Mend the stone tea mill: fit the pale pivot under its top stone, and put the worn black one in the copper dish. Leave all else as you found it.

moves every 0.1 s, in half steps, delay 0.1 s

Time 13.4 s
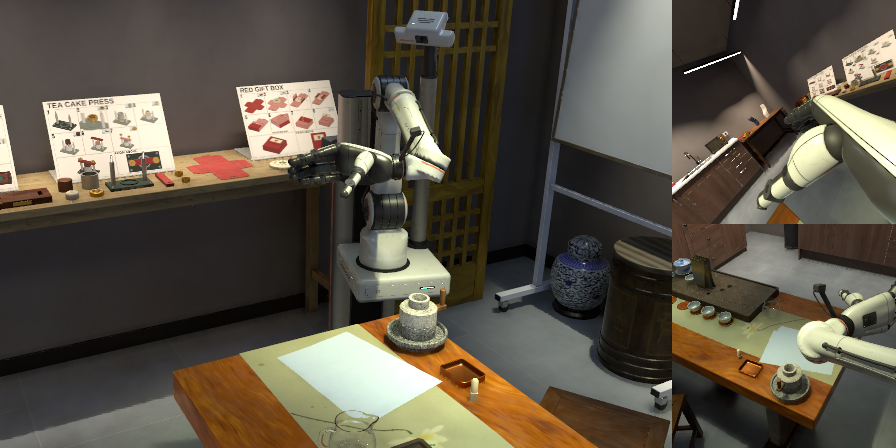C521 R493634681433522429426478564136t521485675i530648677m506649678r482650673l460647646e541608805

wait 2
Ri501500500m501500500r500485502l500497502
Ri503500500m502500500r501441491l502469509
Rm503500500r502416458l509424494
Ri503501500r503430424l510414454
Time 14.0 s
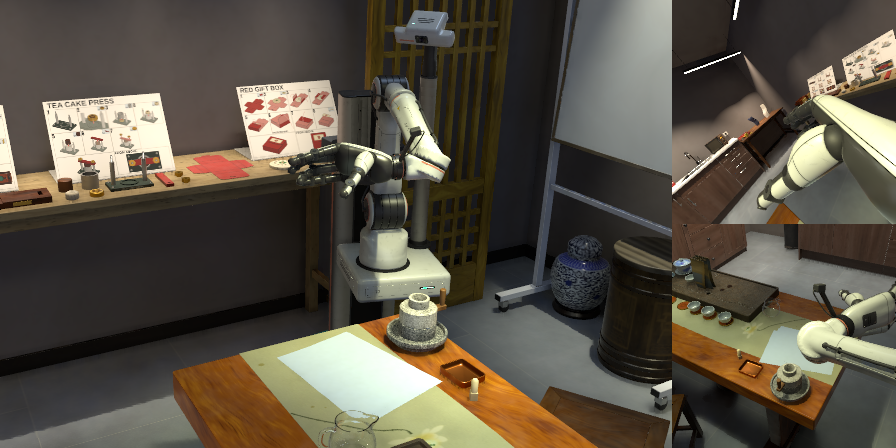C521 R493634681433522429426478564136t521485675i532648677m508649678r483589661l464609655e541608805

Rr502468434l506445436
Rr501494466l501486451
Rr501500492l501501482
Rr501500497l501500496
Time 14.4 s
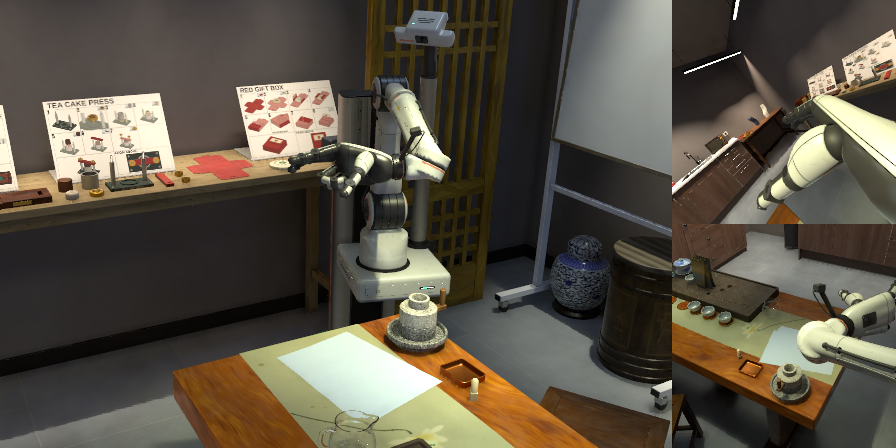C521 R493634681433522429426478564136t521484675i534648677m509649678r485556596l469555590e541608805

R498504501506500499500i500501500l501500497
R497514499518500496500l501500497
R497524499530498492500l501500497
R500534500541496488500l500500498
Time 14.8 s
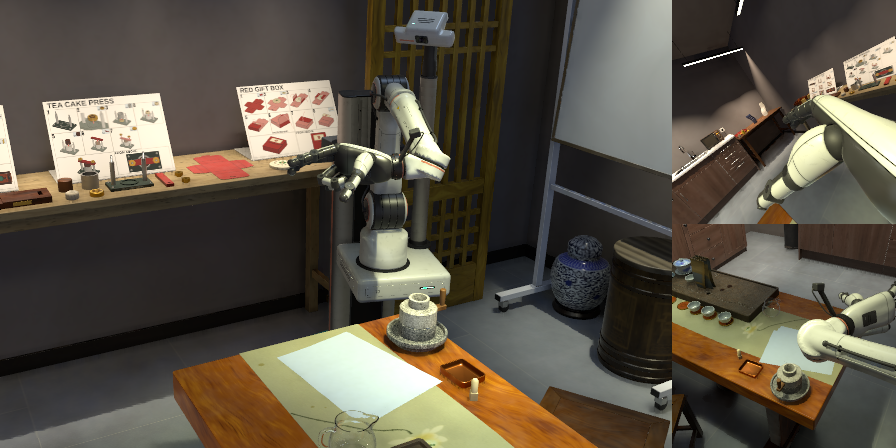C521 R493638681434533433425473560136t521484675i534649677m509649678r486557594l470554587e541608805

R503540501549494487500
R505544502555490486500l500501499
R509546504556488483500
R513544507556484483500
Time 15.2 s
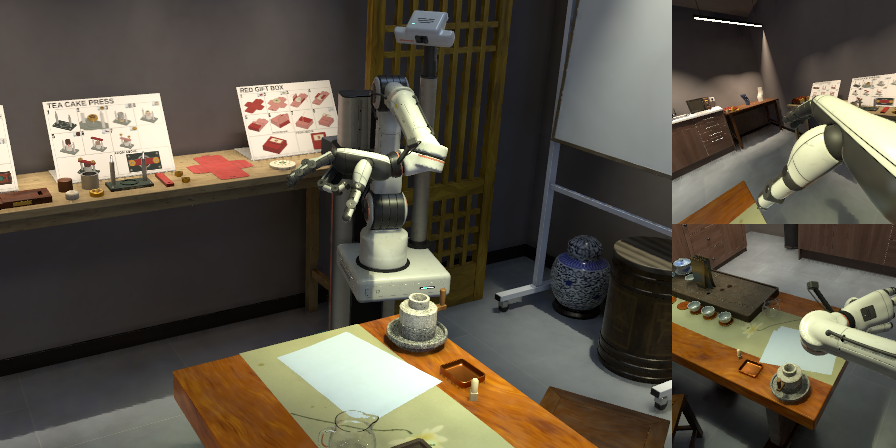C521 R494649682443564448418461542136t521484675i534649677m509649678r486557594l470555585e541608805

R518544509555482484500l500500499
R521542512552480483500
R526542512551476481500
R529538512550474479500
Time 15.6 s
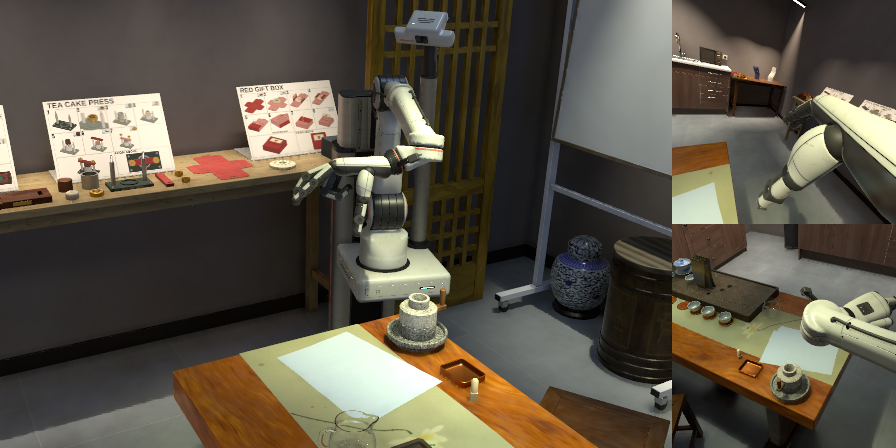C521 R500660685459587472409460512136t521484675i534649677m509649678r486557594l469555585e542608805

R532534515548472480500
R534532514546470481500
R537532515544466480500
R540530513543464478500
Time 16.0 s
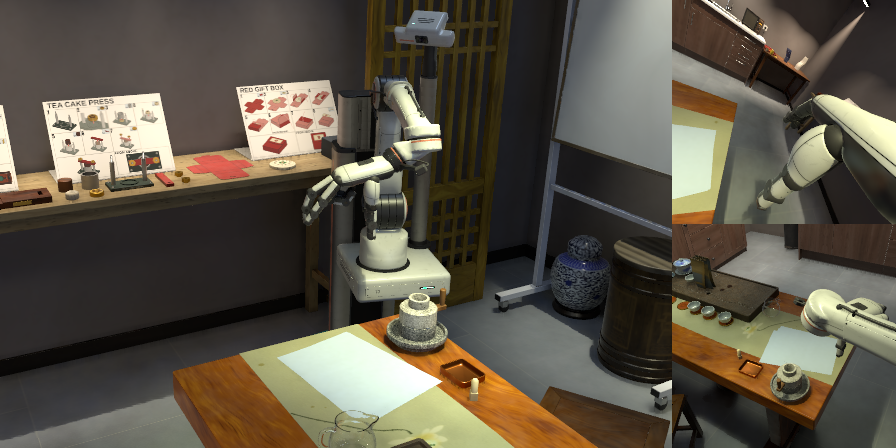C521 R508669690475597499405476479136t521484675i534649677m509649678r486557594l469555585e542608805

R543526514538462478500
R545524513536458478500
R544522512534456479500
R545518509529454479500
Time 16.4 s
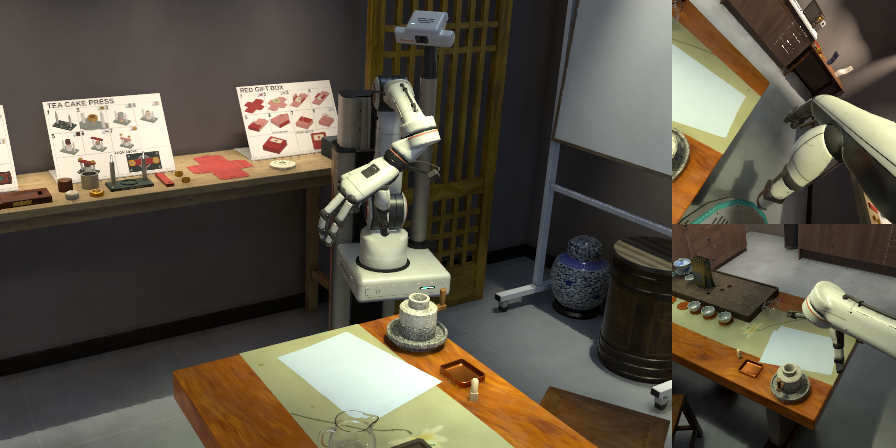C521 R518674694487597521415500447136t521484675i534649677m509649678r486557594l469555585e542608804

R547518508527452478500
R546516506523452479500
R545516504521450479500
R545514500516448479500
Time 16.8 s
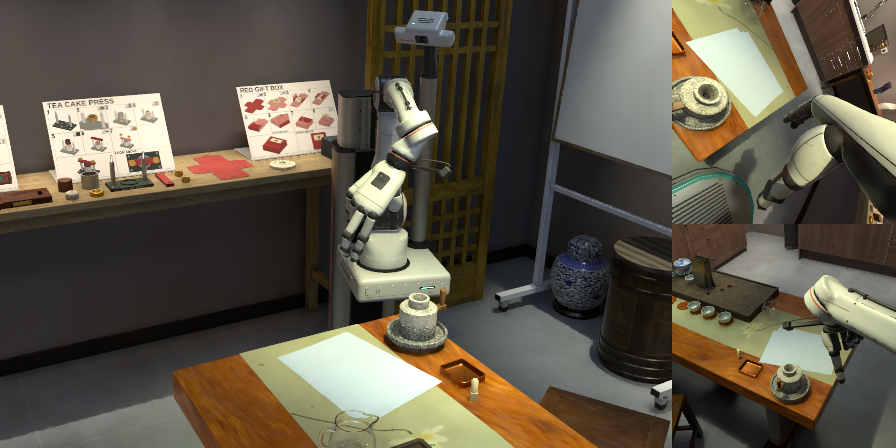C521 R529678696491593537442525422136t521484675i534649677m509649678r486557594l469555585e542608803

R543514496512448479500
R541514493508446480500
R539512489504446482500
R539512485500444482500
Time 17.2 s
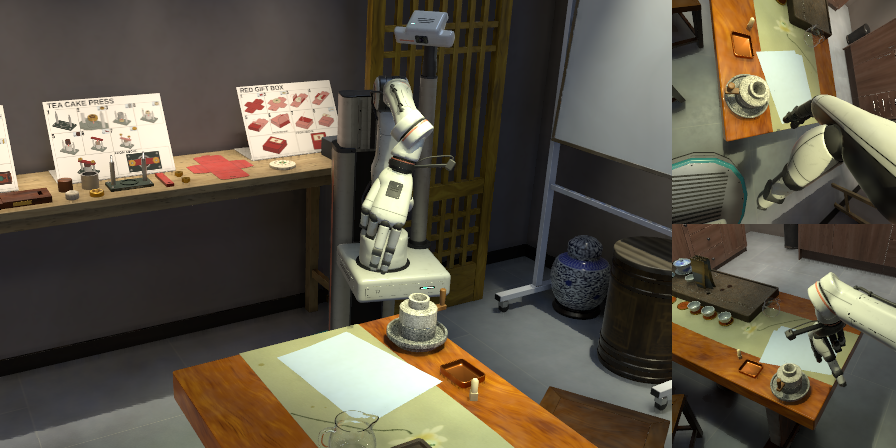C521 R538681694487591540482538409136t521484675i534649677m509649678r486557594l469555585e542608802

R538514481494444483500
R535514476490444485500
R530512471487446487500
R530514467483446488500
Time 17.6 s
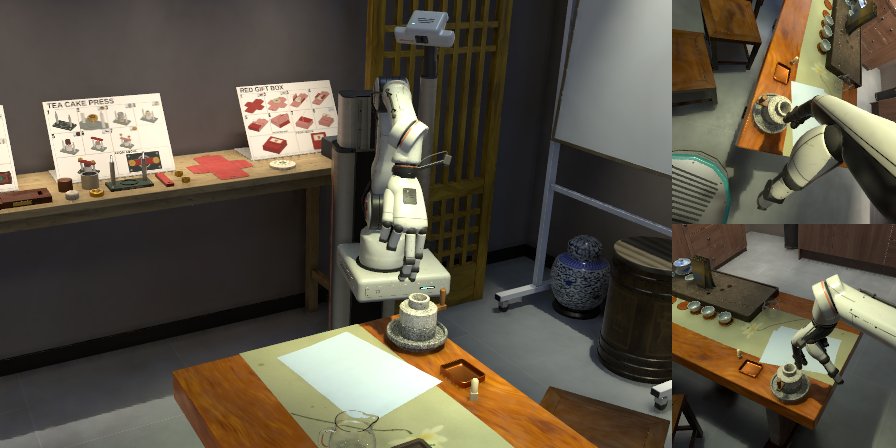C521 R546684688481594529526533409136t521484675i534649677m509649678r486557594l469555585e542608800

R528512462478446491500
R523512457472448494500
R518510451469450496500
R516510447466452499500
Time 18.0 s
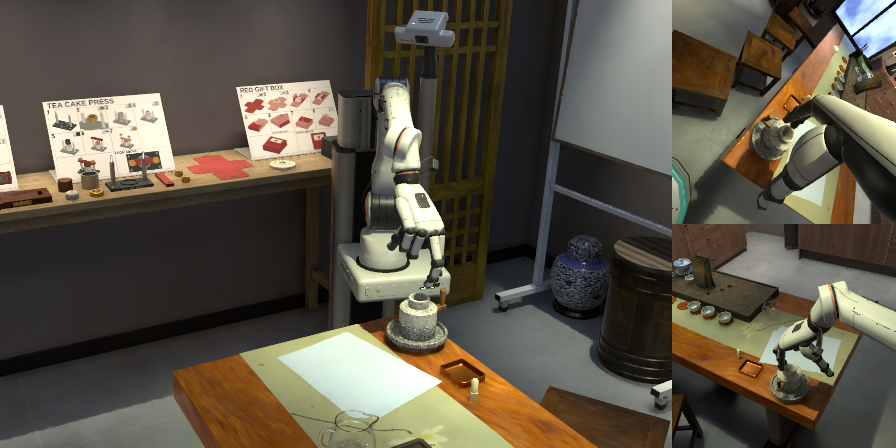C521 R551687677477597503562517423136t521484675i534649677m509649678r486557594l469555585e542608799

R512506445463456503500
R505504444462460505500
R501502453467470505500
R499500462473478504500
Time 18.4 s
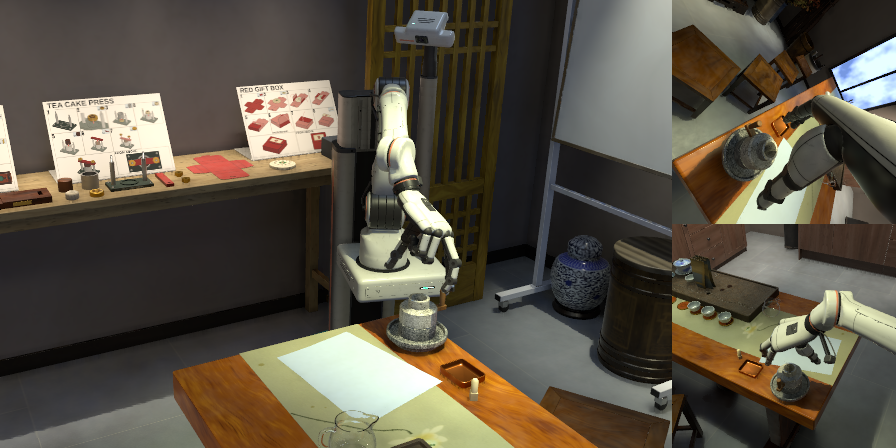C521 R553688663477593472582503443136t521484675i534649677m509649678r486557594l469555585e542608797

R498498479482488504500
R496500493492496502500
hold
hold
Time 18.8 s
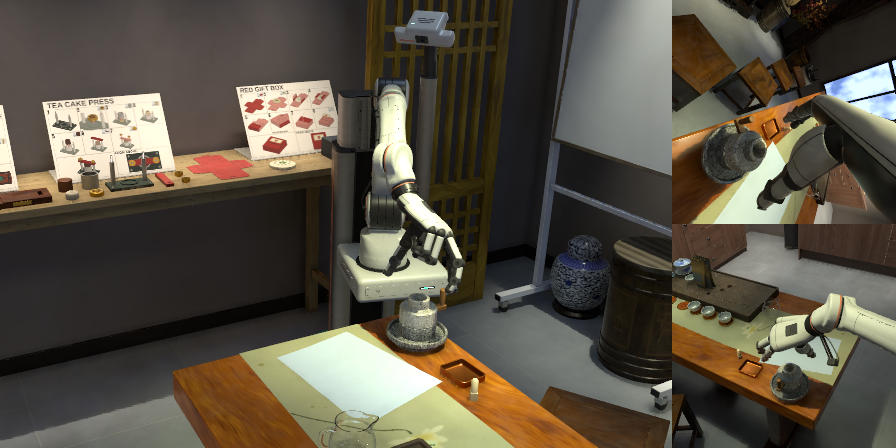C521 R553688660477590464585500447136t521484675i534649677m509649678r486557594l469555585e542608797

hold
hold
hold
R501498502
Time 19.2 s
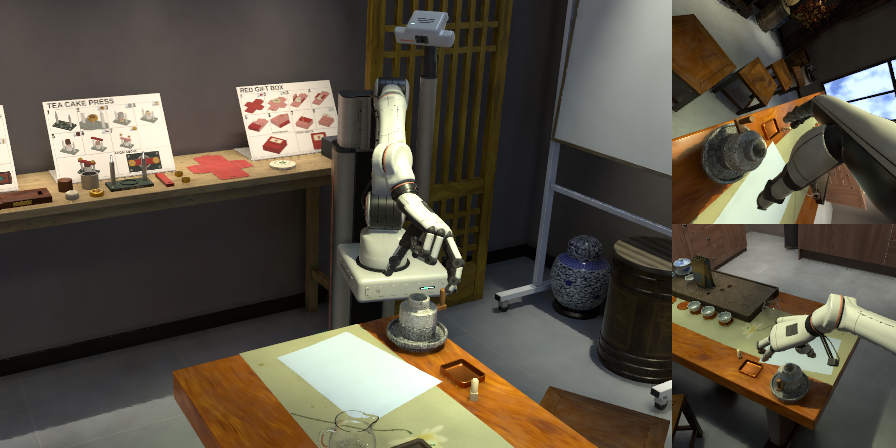C521 R553688660477590464585500447136t521484675i534649677m509649678r486557594l469555585e542608797

hold
hold
R499502503i500498501
R500512509t500506501i500491501m500494500
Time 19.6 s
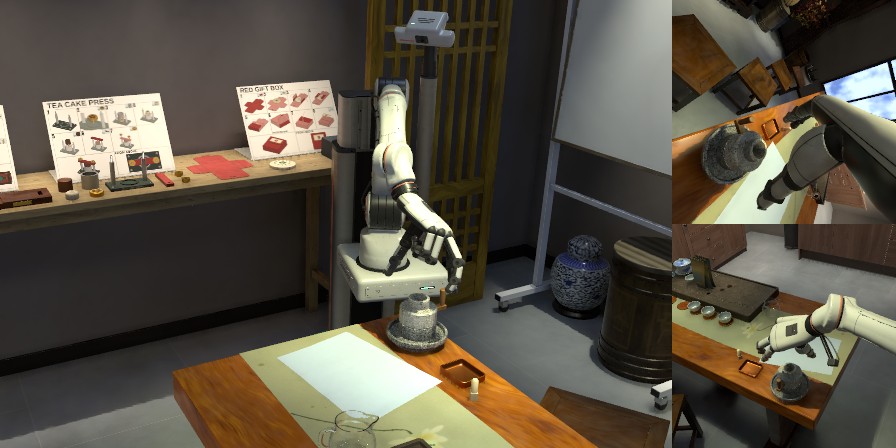C521 R553688660477590464585500447136t521484675i534649677m509649678r486557594l469555585e542608797

R500528513t500511501i500486501m500488500
R502548517t500512501i500488500m500488500
R502564517t500513500i500490499m500488500
R501566511t500512500i500489500m500488500
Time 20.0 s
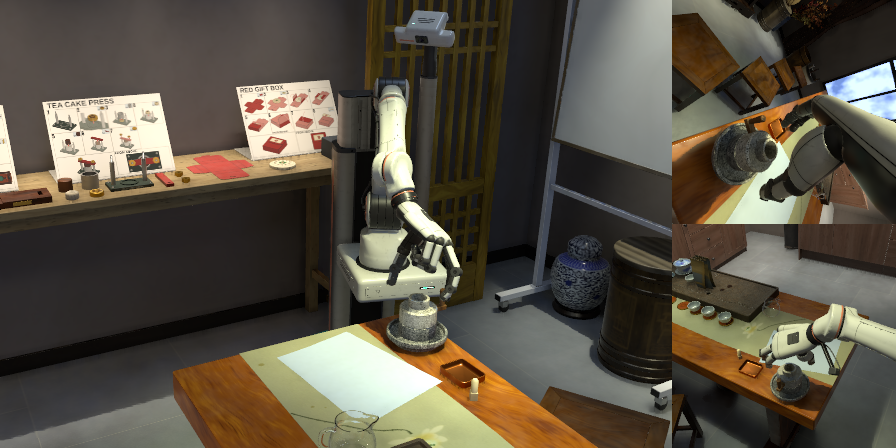C521 R554697663477590464585500447114t522498677i534632678m509635678r486557594l469555585e542608798

R500564504t500512500i500488500m500488500
R499548503t500513500i500487500m500488500
R499532503t500512500i500488500m500488500
R499514503t500511500i500501500m500488500
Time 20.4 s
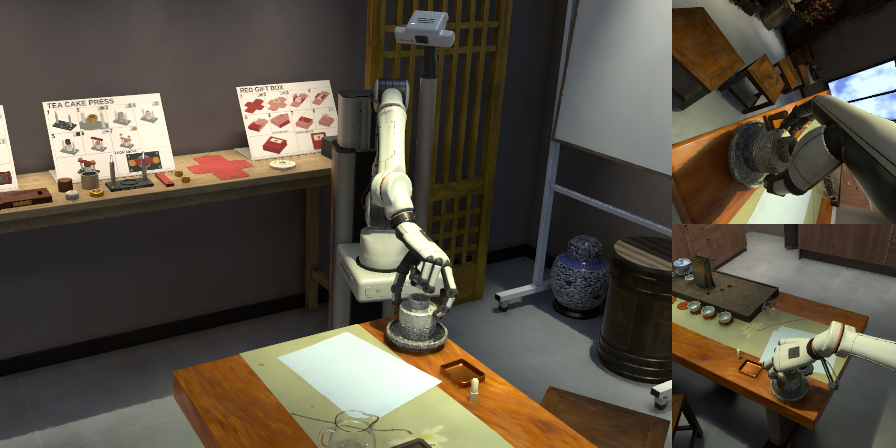C521 R554708663478590464585500447085t522514677i534620678m509621678r486557594l469555585e542608794

Rt500498500i500499500m501500500
Rt501511500i499493500m500495499r500501498l501501498
Rt502524497i499485499m500488497r500500496l501501496
Rt502535495i498481499m500482497r500500496
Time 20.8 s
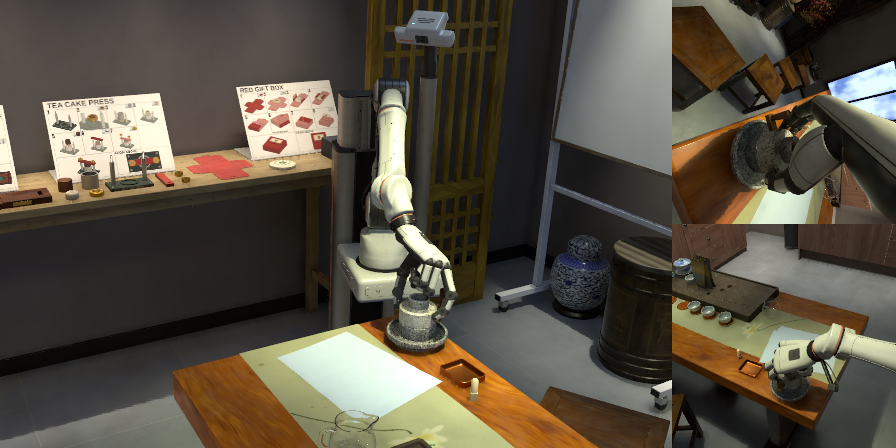C521 R554709663478590463585500447082t521516677i534619678m509620678r486557592l470556583e542608794

Rr500500496l501501496
Rt502535494i498479498m500480496r500500496l501501497
Rr499500496l501501497
R498496501r499501496l500501497
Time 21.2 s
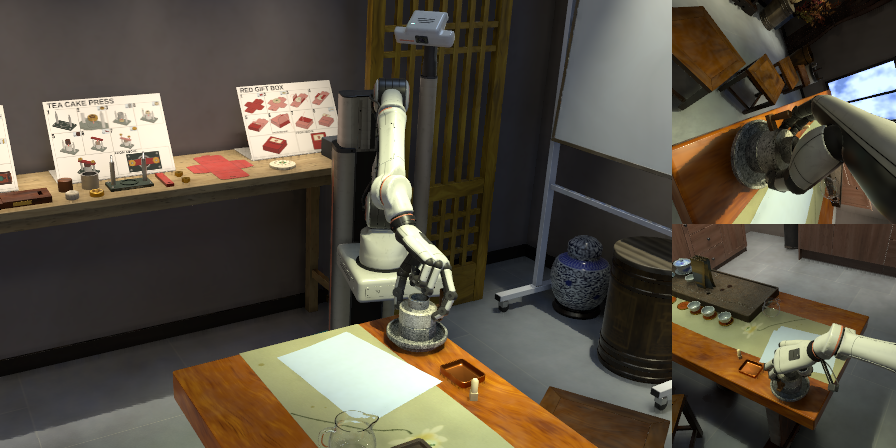C521 R554709663478590464585500447081t521517677i534619678m509619678r486557586l470557578e542608794

R498480501r500501496l500500497
R498458501r500501496l500501497
R498432496
R494420492t502536494m500481497r499501497l500501497
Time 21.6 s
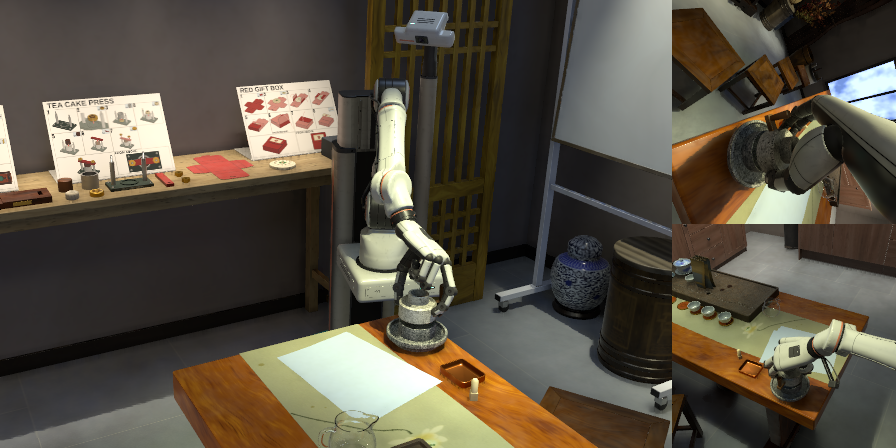C521 R554702663478590464585500448081t522516677i534618678m509619678r486558582l470558574e542608797

R478436469
R461460445r500502498l500501498
R448482428
R444490423
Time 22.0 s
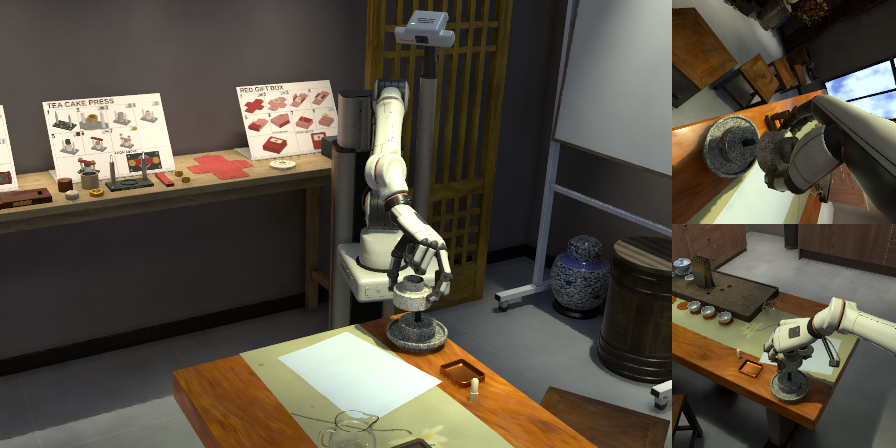C521 R546693653478591464585500447081t523516677i534618678m509618678r486559579l469559572e540609788

R443502421t501536494r499502500
R445514422
R451536433
R460558446
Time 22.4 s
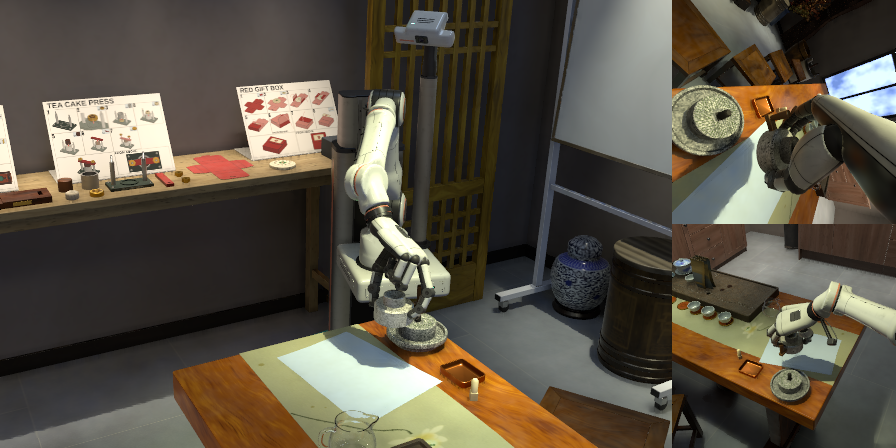C521 R535698636478591465585501448081t522516677i534618678m509618678r486561580l469560572e536614770

R476578470
R492588488
R501582502
R502564504
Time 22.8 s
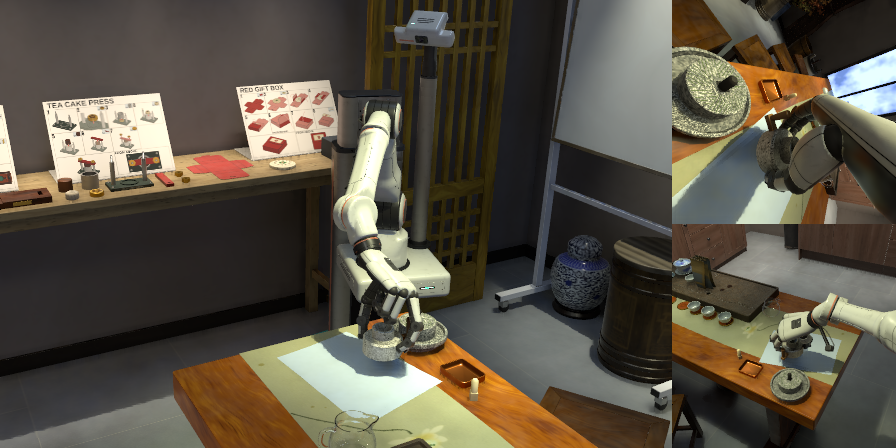C521 R531717631478591465585500447080t523516677i534618678m509618678r485561580l469560572e534619761

R502536504
R501520506
R502504504
R502504504
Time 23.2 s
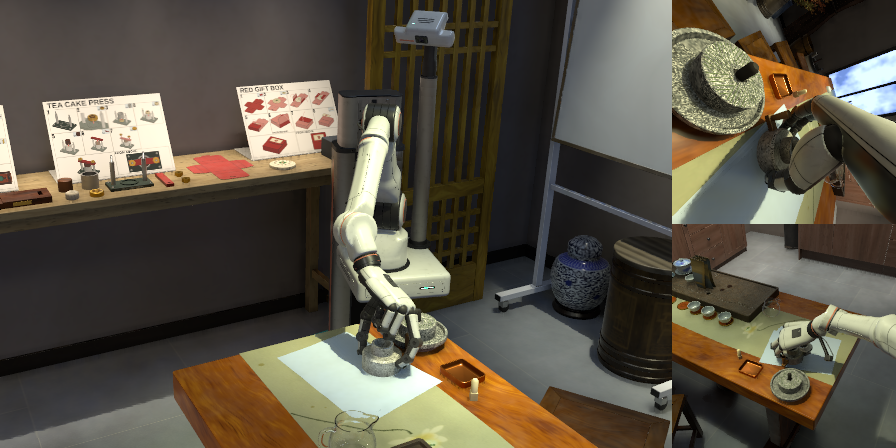C521 R531722631478590463585500447080t522516677i534618678m509618678r485561580l469560572e533619760

hold
hold
R499504503t501527497i499485499m500486498
Rt500509500i500495500m500495500
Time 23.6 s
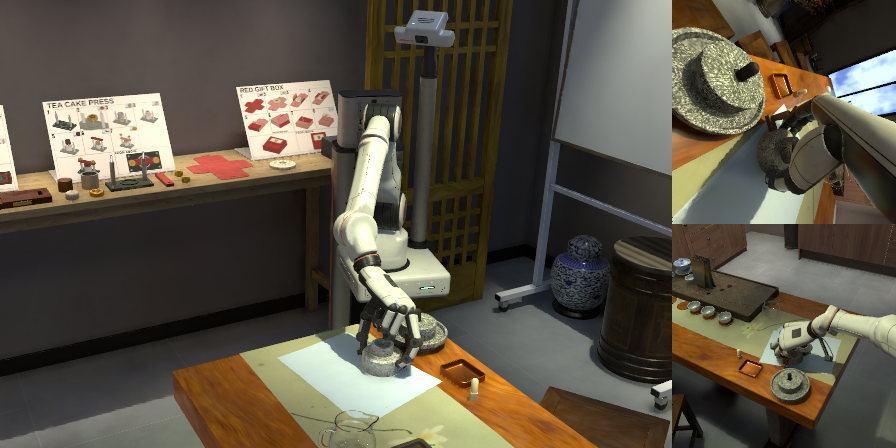C521 R531722631478590463585500447081t521516677i534618678m509618678r485561580l469560572e533619760

R499502503t500499500i500501500m500501500
R501498502m500501500
R500482504t501499500i500502500m500502500
R500460504t501498500i500503500m500502500
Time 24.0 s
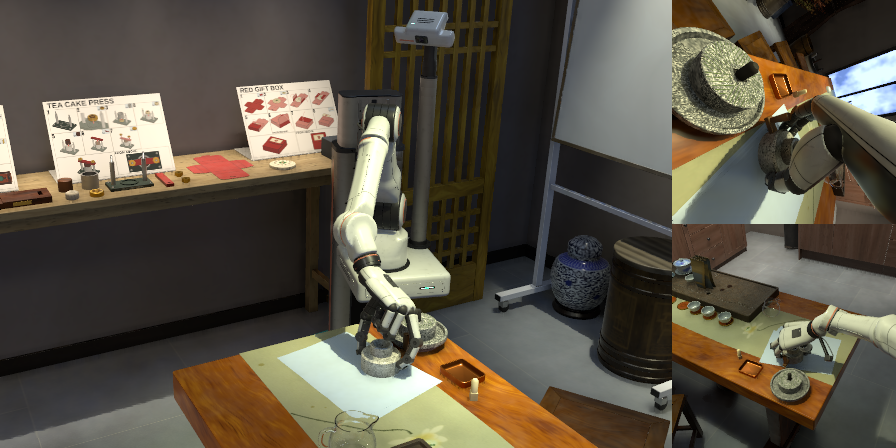C521 R531721631478590464585500448084t521514677i534619678m509621678r485561580l469560572e533619760

R499436503t500493500i500506500m500505500r500499502l500499502
R502424504t500490500i500509500m500509500r500500505
R513424516501504497500t500492500i500506500m500506500r500498505l501497507
R524436535504508494500t500496500r501495506l501498504
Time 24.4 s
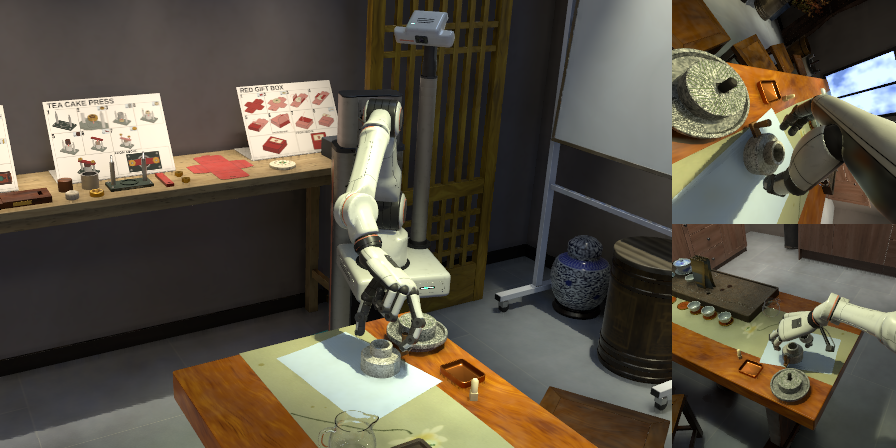C521 R532706633478591464584499447102t521505677i534628678m509629679r486560584l469558575e535616766

R539456555505512493500r500497506l501498507
R547472568506514490500r500498505l501499506
R554486576506518490500t500501500l501499506
R555492578508518489500r500500503l501500503
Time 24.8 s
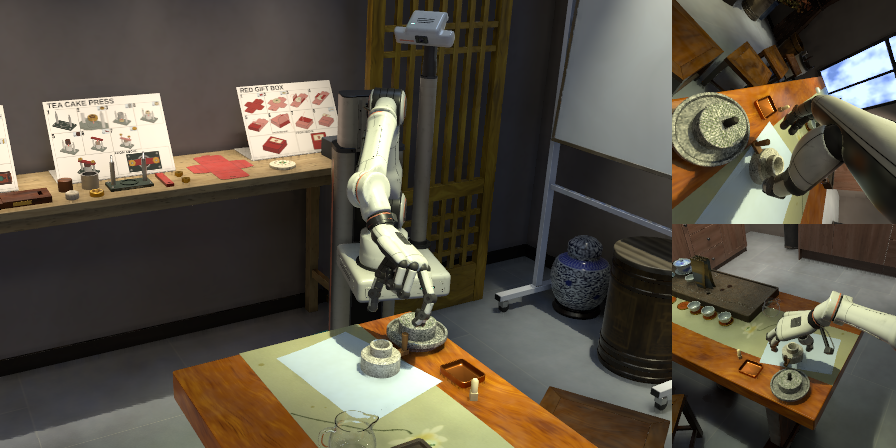C521 R542700646480593469578496437103t521504677i534628678m509629678r486556591l470555583e539611781

R552496577508516489500
R547496571506514490500r500501502
R535496552505512493500r500501502
R524498535504508496500
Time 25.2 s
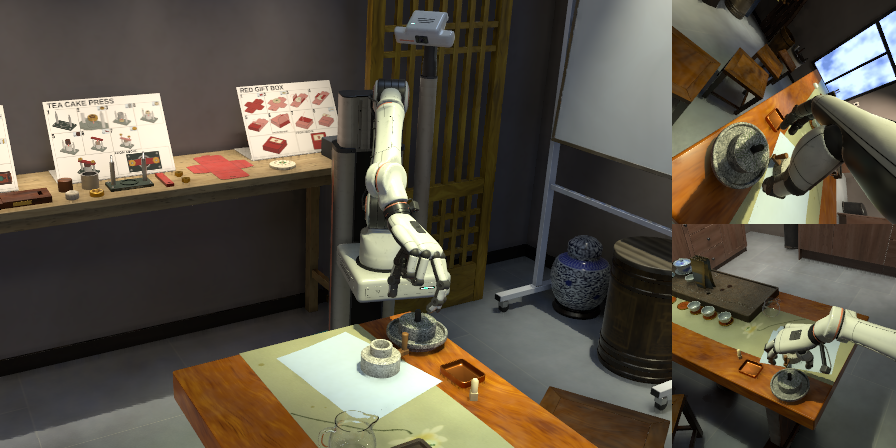C521 R552699661484595475570493429102t521505677i534628678m509629678r486557593l470556584e541608795

R512498519
R503498505502500499500
hold
hold
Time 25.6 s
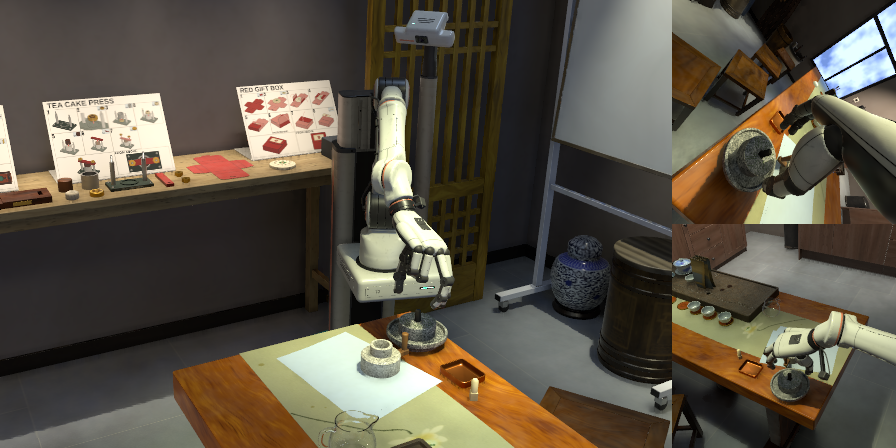C521 R554699663484596476569493428102t521505677i534628678m509629678r486557594l470556584e542608797

R498502501504500496500t500501500i499497500m500498500
R497504499509500491500t500507500i499492500m500492500
R496506497510500488500t500511500i500488500m500488500
R496504497510500488500t500511500i500488500m500488500
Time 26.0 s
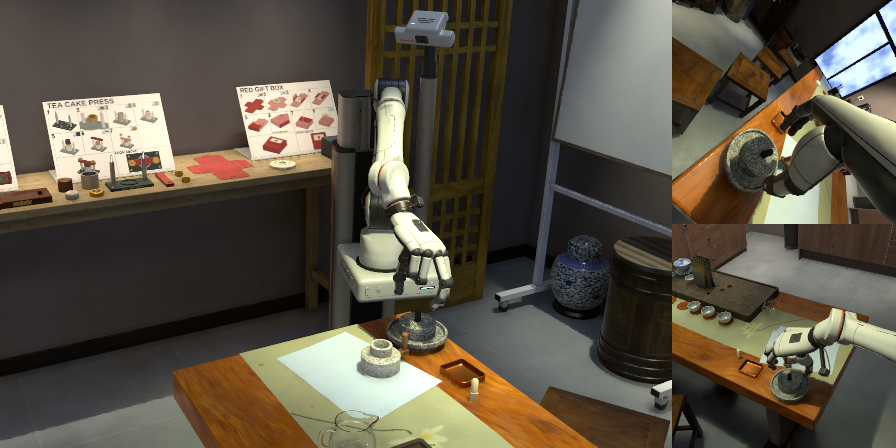C521 R554700663489598481568493427089t521511677i533620678m509622679r486557594l470556584e541608794

R496506497510500488500t500510500i500488500m500488500
R496506497510500488500t500509500i500488500m500487500
R497508499510500488500t500509500i500488500m500487499
R496506497510500488500t500509500i500488500m500487500
